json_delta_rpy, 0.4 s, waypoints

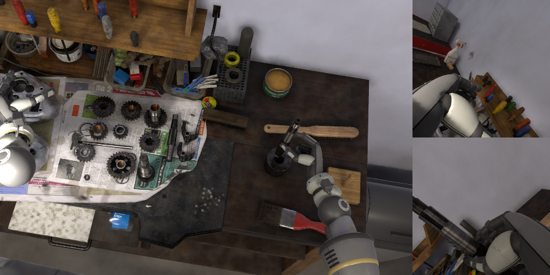R 669 -340 178, 41 91 -6, 91 -41 -8, 19, tips 10 23 104, 20 53 105, 4 56 105, -8 33 51, -17 32 46. L 609 226 374, 91 -30 -28, -28 -96 10, 81, tips 13 10 103, 18 -89 104, 3 -90 105, -11 -90 102, -24 -88 86. Camera 166 -155 1254, 40 1 -91, 15 -99 6

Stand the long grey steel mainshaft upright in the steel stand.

{"right": {"position": {"x": -1.1, "y": -8.5, "z": -3.1}, "grip": 0.05, "thumb": {"thumb_x": 6.4, "thumb_y": 29.9, "thumb_z": -12.7}, "index": {"index_x": -2.3, "index_y": -14.0, "index_z": -5.5}, "middle": {"middle_x": 0.0, "middle_y": -14.2, "middle_z": -6.3}, "ring": {"ring_x": -0.2, "ring_y": 0.3, "ring_z": 0.7}, "little": {"little_x": 0.2, "little_y": 0.5, "little_z": -0.5}}, "left": {"position": {"x": -0.4, "y": 0.3, "z": 0.2}, "rotation": {"roll": 0.0, "pitch": 0.0, "yaw": 0.1}}}
